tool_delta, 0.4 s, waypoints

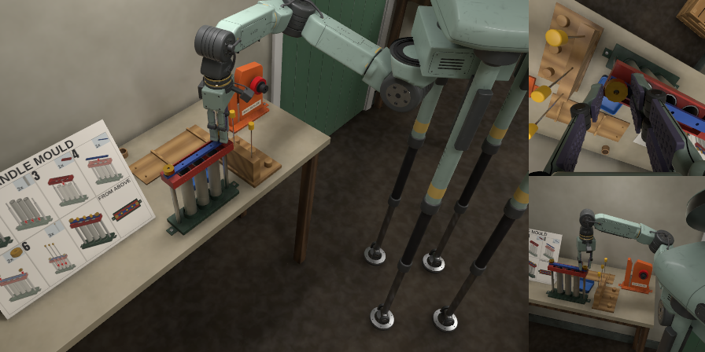R -102 771 893, 0 100 -1, -29 -1 -96, 33. Base. Camera 1003, 1 73 69, 100 -1 0

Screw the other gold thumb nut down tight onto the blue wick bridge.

R501500499500500415479 B500500500
